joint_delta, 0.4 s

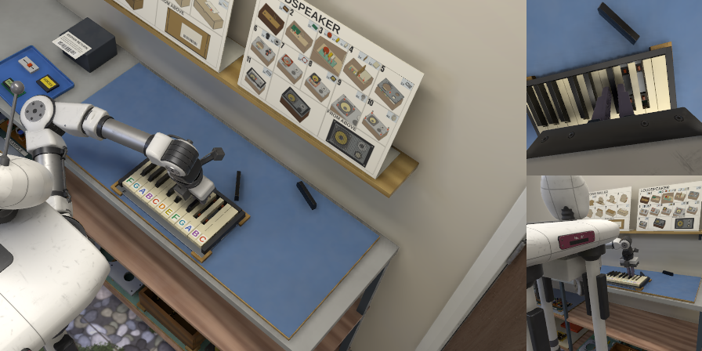R joints -59 102 68 134 81 93 -77, 610 -59 60, 27 -1 -96, 0 -100 1, 14. Torso joints 447. Base. Camera -78 -715 1480, 48 33 -81, 65 -76 7

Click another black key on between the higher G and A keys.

R511508487479486509532500 B500500500
